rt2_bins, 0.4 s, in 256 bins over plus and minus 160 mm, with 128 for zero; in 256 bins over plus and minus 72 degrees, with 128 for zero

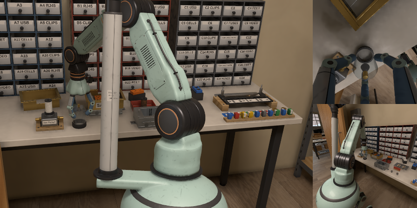R 329 387 64, 0 0 -100, -81 -59 0, 51, tips 0 -33 147, 29 17 147, -29 17 147. Base. Camera -1046 99 740, 91 -2 -41, 0 -100 6

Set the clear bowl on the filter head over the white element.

0 128 128 127 128 128 128 195 128 144 119 108 116 114 148 117 114 128 128 128
